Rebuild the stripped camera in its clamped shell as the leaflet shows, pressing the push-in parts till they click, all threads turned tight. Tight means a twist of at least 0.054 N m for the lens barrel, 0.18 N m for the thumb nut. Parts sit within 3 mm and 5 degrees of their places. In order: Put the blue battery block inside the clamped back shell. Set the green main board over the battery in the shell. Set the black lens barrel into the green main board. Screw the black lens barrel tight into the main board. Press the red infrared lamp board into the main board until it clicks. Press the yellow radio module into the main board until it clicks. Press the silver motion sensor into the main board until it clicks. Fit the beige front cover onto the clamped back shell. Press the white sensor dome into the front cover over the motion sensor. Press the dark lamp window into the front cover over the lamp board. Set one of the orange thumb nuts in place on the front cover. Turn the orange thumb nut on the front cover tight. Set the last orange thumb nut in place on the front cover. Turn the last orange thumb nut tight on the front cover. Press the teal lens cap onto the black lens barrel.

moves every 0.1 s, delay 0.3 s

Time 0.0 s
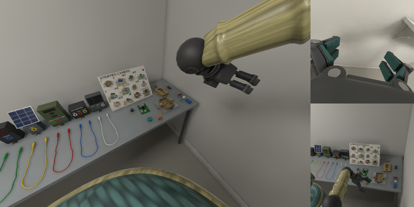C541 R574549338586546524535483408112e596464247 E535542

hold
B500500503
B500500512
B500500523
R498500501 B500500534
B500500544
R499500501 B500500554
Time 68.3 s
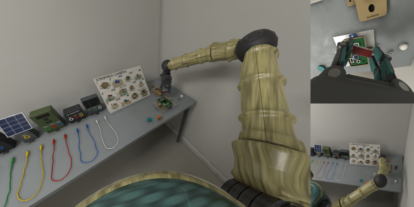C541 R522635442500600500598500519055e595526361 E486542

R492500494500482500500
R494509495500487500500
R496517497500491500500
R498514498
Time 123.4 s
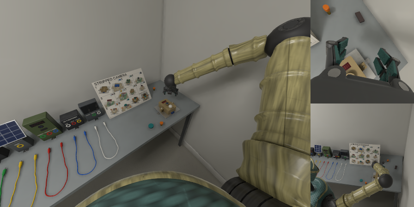C541 R533632437516581557596500472082e608518351 E486542

R503504541501518499500
R503503541501519499500
R503503540501519500500
R503503541501518500500
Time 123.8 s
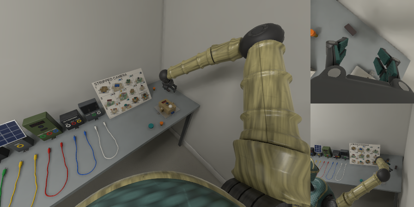C541 R535634455532581550584500446082e593523360 E486542

R503504541501518499500
R503508538501517499500
R503513532501515499500
R502518519501509500500
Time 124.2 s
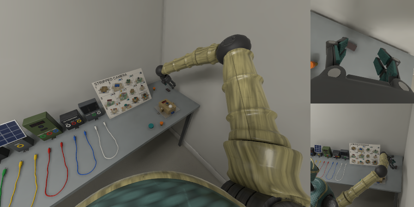C541 R536636471544580540568500426082e577533368 E486542

R501520506
R501514501
R500508500
hold
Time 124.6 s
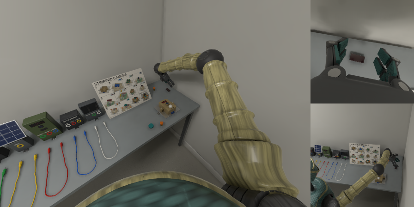C541 R537641486553580528547500412082e563547375 E486542

R500501499
hold
hold
R499504500500499499500
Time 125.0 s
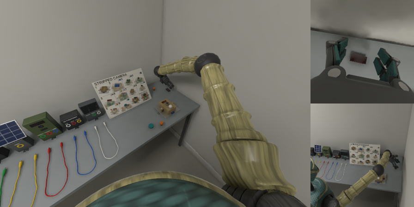C541 R537646487553580529548500412082e562550376 E486542

R498510500
R498516499500499500500
R499517499
R500514500500499500500
